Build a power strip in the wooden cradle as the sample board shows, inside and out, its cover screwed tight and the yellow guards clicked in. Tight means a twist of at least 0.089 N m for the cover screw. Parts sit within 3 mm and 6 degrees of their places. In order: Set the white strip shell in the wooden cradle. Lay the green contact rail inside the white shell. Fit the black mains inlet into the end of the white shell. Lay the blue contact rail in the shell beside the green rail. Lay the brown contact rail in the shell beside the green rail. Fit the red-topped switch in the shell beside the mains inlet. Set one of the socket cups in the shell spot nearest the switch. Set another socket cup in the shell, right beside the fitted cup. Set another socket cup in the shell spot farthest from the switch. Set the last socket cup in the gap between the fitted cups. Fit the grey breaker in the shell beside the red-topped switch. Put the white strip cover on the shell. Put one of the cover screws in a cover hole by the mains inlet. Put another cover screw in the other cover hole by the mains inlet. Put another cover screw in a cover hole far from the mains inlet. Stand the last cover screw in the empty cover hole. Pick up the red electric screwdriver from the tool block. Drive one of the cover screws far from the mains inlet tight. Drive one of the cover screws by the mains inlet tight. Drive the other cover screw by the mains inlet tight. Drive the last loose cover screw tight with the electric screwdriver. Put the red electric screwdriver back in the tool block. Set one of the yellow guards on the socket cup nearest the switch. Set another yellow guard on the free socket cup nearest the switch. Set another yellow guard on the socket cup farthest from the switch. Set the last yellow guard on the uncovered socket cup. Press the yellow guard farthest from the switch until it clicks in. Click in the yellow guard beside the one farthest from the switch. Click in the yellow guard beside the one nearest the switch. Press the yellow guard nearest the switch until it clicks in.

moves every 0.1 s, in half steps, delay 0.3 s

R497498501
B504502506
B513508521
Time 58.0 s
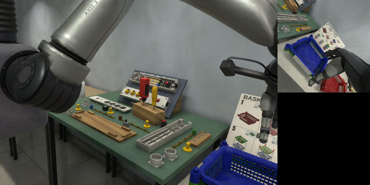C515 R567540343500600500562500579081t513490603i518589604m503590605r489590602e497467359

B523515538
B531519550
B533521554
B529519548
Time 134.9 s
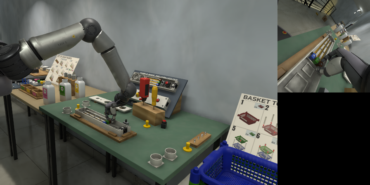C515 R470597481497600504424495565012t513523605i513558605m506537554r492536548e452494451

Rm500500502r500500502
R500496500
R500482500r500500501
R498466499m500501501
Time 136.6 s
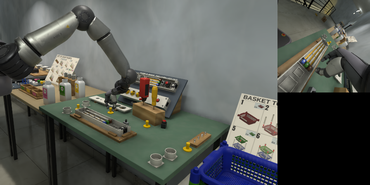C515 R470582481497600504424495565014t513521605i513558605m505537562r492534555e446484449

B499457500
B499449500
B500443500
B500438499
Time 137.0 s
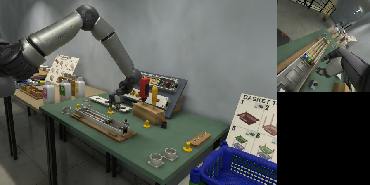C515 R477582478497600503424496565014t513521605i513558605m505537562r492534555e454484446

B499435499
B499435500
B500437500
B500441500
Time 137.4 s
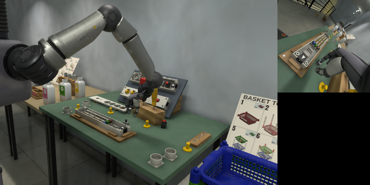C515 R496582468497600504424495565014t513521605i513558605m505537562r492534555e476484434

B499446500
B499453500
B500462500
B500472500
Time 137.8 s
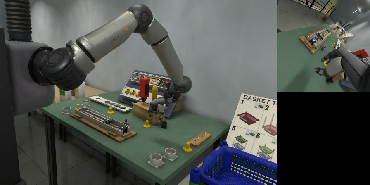C515 R525582453497600504424495565014t513521605i513558605m505537562r492534555e501484422

B500483500
hold
hold
hold
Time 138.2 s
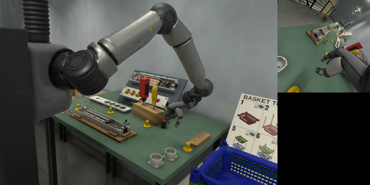C515 R541582445497600504424495565014t513521605i513558605m505537562r492534555e516483414

hold
hold
hold
hold
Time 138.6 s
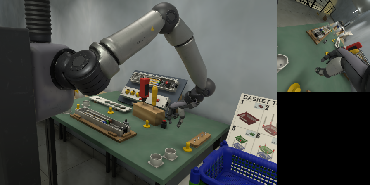C515 R541582445497600504424496565014t513521605i513558605m505537562r492534555e518483413

hold
R495498526502496496500t500495500i500504500
R492498556505490494500t500494500i500506500
R488498594509480489500t500494500
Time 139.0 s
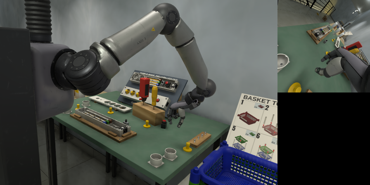C515 R542582445497600504424495565014t513521605i513558605m505537562r492534555e518484413

R486500619515474487500
R483502633518468484500
R482506637518466484500e490544555
R483520635520466485500
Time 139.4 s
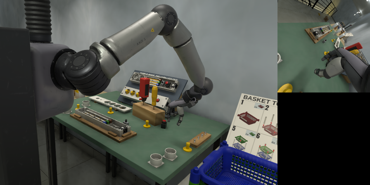C515 R541582452500600506421496561021t513516605i513563605m505537562r492534555e517485417

R482534626519470487500
R487550595516478490500
R490556561511486494500
R494542528
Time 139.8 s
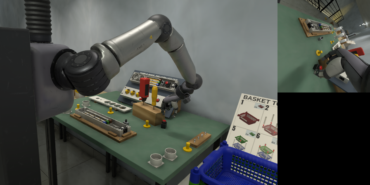C515 R539583475506598516411498545023t513514605i513564605m505537562r492534555e515492426

R496522509
R497506501
hold
hold
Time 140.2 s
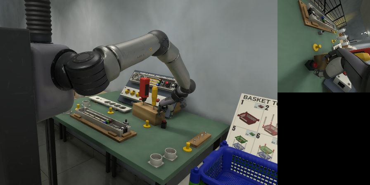C515 R538592488508597524406499535023t513514605i513564605m505537562r492534555e515503433

hold
hold
R498498499
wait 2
R498518499499498497500
R498536499t500505500i500496500
R498544499t500506500i500495500
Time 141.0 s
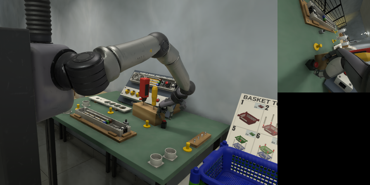C515 R537593489508597524406499535023t513514605i513564605m505537562r492534555e515504433

R500538500500498500500t500506500i500495500
R498524499t500505500i500495500
Rt500505500i500495500
Rt500504500i500495500
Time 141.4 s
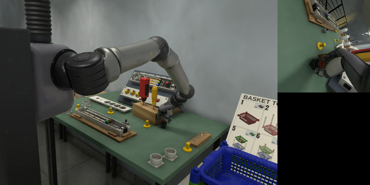C515 R538599489509597524406500534017t513519605i513561605m505537562r492534555e515507435

Rt500502500i500494500
Rt500504499i500495499
Rt500509497i501491497m500500498r500500498
Rt501514496i502488496m500500497
Rr500500497
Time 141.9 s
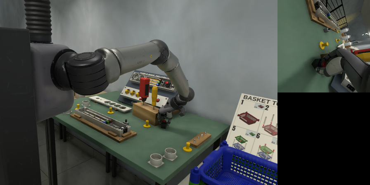C515 R538601489509597524406500533012t513522605i513557606m505537562r492534555e516510435

Rt501514496i502487496m500500497
Rr500500498
Rm500500497r500500498
hold
R497484501m500500497r500500498
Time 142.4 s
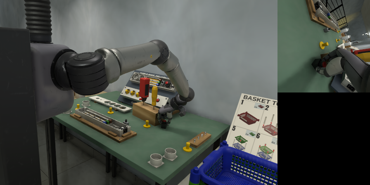C515 R538601489509597524406500533010t513523604i513555605m506537559r492534552e516510435

R497458501
R497422501m500500498r500500498e493442486
R498386499e488420479
R498374499m500501498r500501498e482416476
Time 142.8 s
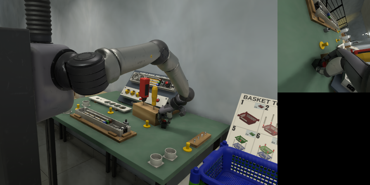C515 R538601489509597524406500533010t513524604i513555605m506537556r492534551e516510435

R496386498e479428479
R496418498
R496454498
R498480499r500501499
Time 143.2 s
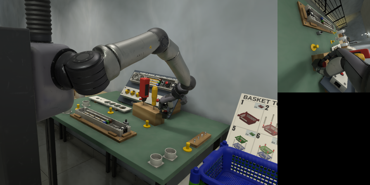C515 R538585489509597524406500534010t513524604i513555605m506537554r492534548e514499432

hold
hold
hold
hold
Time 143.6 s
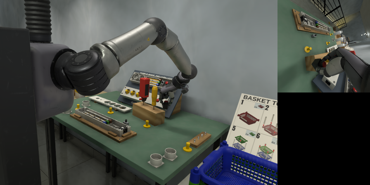C515 R538575489509597524406500534010t513524604i513555605m506538553r492535547e512492431

hold
R498498499 B497506497
B493516491
B489528484
B485537478
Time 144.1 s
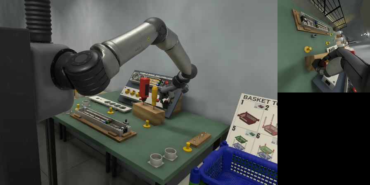C515 R538575489508597524406500534010t513524604i513555605m506538553r492536547e512492431

B481546474
B478552470
B477557467
B477559466
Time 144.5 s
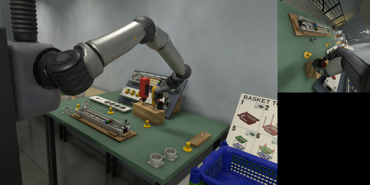C515 R528575484510597524408500539010t513524604i513555605m506538553r492536547e501492427

B477559467
B477556468
B479551470
B482545474
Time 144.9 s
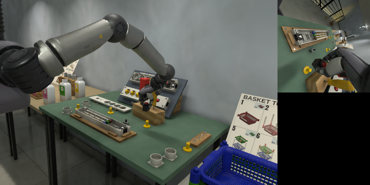C515 R510575475512597523412500548010t513524604i513555605m506538553r492536547e479492422

B485536479
B489526484
B494516490
hold
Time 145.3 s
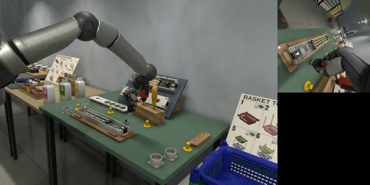C515 R495574470514597522416500554010t513524604i513555605m506538553r492536547e457492419

hold
hold
hold
hold
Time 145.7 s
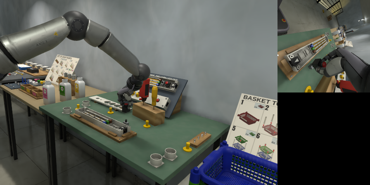C515 R489574468515597521418500557010t513524604i513555605m506538553r492536547e449492419

hold
hold
hold
R477498498496502498500
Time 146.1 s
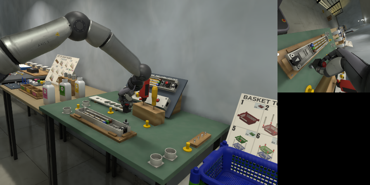C515 R490575468515597521418500557010t513524604i513555605m506538553r492536547e450492419

R455502497493506497500
R440524497485512495500
R438552496478516495500
R452574498478516495500
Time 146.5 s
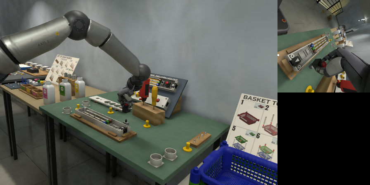C515 R489575468515597520418501558010t513524604i513555605m506538553r492536547e449492419

R470584499482512496500
R485574500488508497500
R492558499e513532510
R496534500
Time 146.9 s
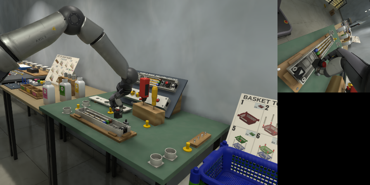C515 R480584467519598508424510564010t513524604i513555605m506538553r492536547e444488423

hold
hold
hold
hold
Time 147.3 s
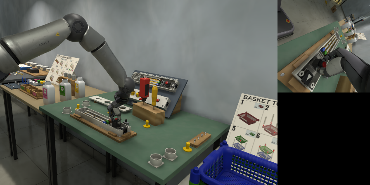C515 R479593467520598504425513565010t513524604i513555605m506538553r492536547e445493426

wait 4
R498500499
R497502501498500499500
R497506501
R497506501499500497500
R497504503
R497502507
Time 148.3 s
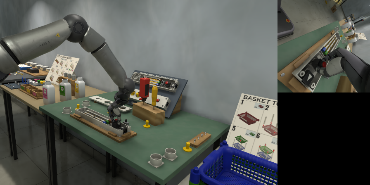C515 R479594467520598504425513565010t513524604i513555605m506538553r492536547e445494426

R499502508502500501500
R499502506508500501500
R498504499514500502500
R499506493521500503500
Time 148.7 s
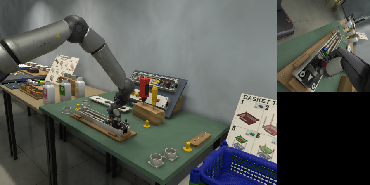C515 R479595467521598503425514565010t513524604i513555605m506538553r492536547e445495427

R499508488521500503500
R499508488518500504500
R497506492512500503500
R498504495
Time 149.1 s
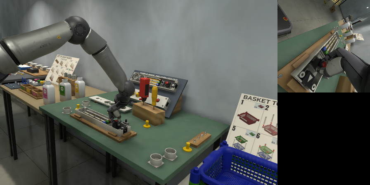C515 R479596468520598510425509566010t513524604i513555605m506538553r492536547e448495424

hold
hold
hold
Rt500506498i501493498
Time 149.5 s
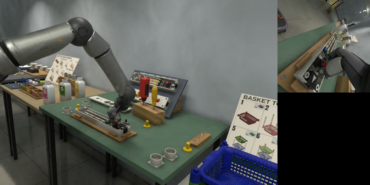C515 R479597467518597518425502566010t513524604i513555605m506538553r492536547e451497420

Rt501500500i500499500
Rt500499500i500501500
Rt500498500i500503500
Rt500497500i500504500
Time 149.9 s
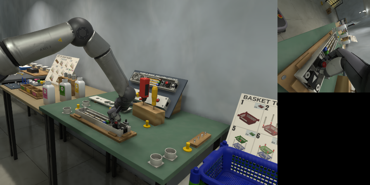C515 R479597466518597518425502566011t513523604i512555605m506538553r492536547e451497419

Rt500497500
Rm500499502r500499502
Rm500500505r500499504
Rm500500505r500500505
Rm500500505r500499505
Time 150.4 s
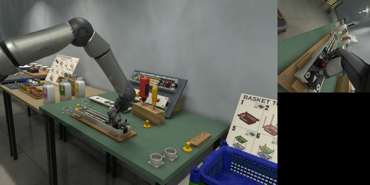C515 R479597466518597518425502566016t513520604i512559605m506538553r492536547e451497419

R500484500500502500500m500500504r500499504
R501460498m500499503r500499504
R512442488499516502500t500492500i500508500m500499503
R533442471497536503500t500486500i500513500m500500502
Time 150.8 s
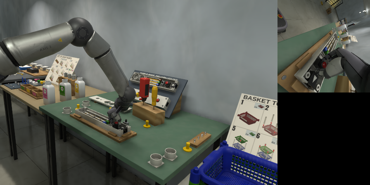C515 R479597466518597518425502566017t513519604i512560605m506537558r492535552e451497419

R551456460496556505500i500512500
R562472451497566507500e504476462
R565486448497572507500t500497500e508484462
R563492449497576507500e507488466
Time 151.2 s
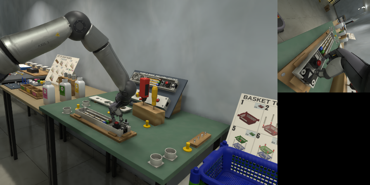C515 R481590465519597516431502572026t512513605i512567606m506536562r492534555e449491418

R563496449497576507500
R562496451499578508500
R561498453500578509500
R561498453501578507500
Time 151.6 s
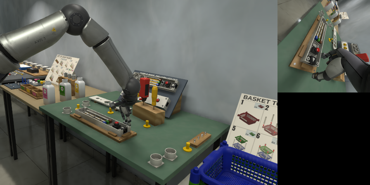C515 R492587456519598506465501594038t512505604i512573606m506537562r492534555e450488412

R561498453501578507500e505500485
R559498452503578508500e506500487
R559498452503578508500e506504492
R559498452504578506500
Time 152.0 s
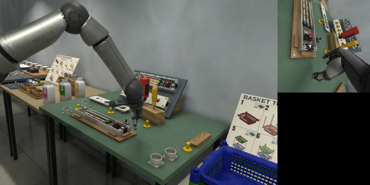C515 R503587448514599498509501600038t512505605i512573606m506537562r492534555e451487409

R561500453504578506500
R561500453506578505500
R562502451506576505500
R563504448507576503500
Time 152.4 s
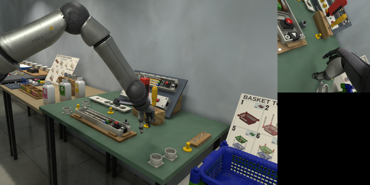C515 R513587439507600495552501585038t512505605i512573606m506537562r492534555e452488407

R566508447507574503500
R567514445506572501500
R561522453506562501500
R547530464504548500500
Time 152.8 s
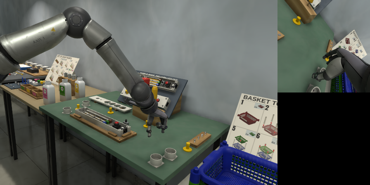C515 R522587432502600496581501558038t512505605i512573606m506537562r492534555e452491411

R530528478504530500500
hold
R502506496501506498500
hold
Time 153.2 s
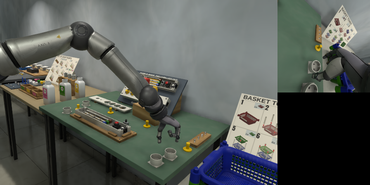C515 R534591423499600499598501520038t512505605i512573606m506537562r492534555e453501420

hold
hold
R498498499
hold
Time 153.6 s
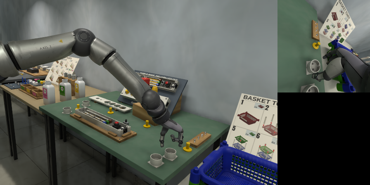C515 R536593421500600500599500513038t512505605i512573606m506537562r492534555e454505421

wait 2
R497516501
R497532501t500504500i500497500
R497542501t500505500i500496500
R497536501t500505500e514520484
R498524499t500504500i500496500
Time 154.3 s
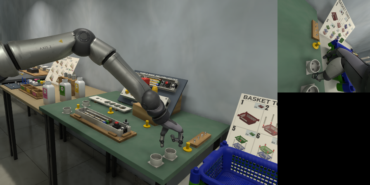C515 R536594421500600500599500513038t512505605i512573606m506537562r492534555e454505421

Rt500504500i500496500
Rt500504500i500495500
Rt500504500i500495500
Rt500504500i500495500
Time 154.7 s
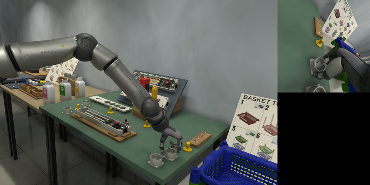C515 R536601421500600500599500513031t512510605i512569606m506537562r492534555e456509419

Rt500503500i500497500
Rt500508499i501492499m500500498r500500498
Rt501513498i502488498m500500497
Ri502487498r500500497
Rt501514497i501486497m500500497
Rr500500498
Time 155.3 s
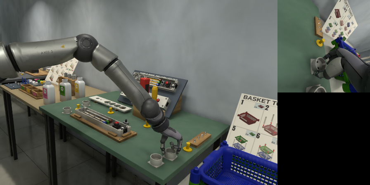C515 R536601421500600500599500513025t512513605i512565606m506537562r492534555e456509418

Rt501514498i501486497m500500497r500500498
R495486502r500500498
R490462502
R473436512m500500498r500500498
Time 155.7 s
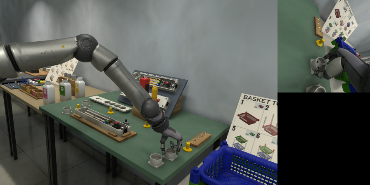C515 R536601421500600500599500513024t513514604i512564605m506537558r492534552e456509418

R445416523500502500500
R411418536499502502500
R384434546498502504500m500500498r500501498
R366458553498502505500
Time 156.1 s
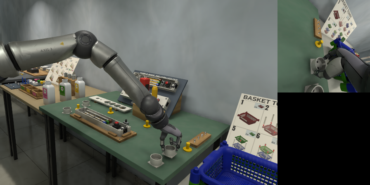C515 R534597422500600500599500513024t513514605i512563605m506537556r492534550e454505419

R357480558498502505500
R356492566498504505500
R359498574m500501499r499501499
R366500582500504504500
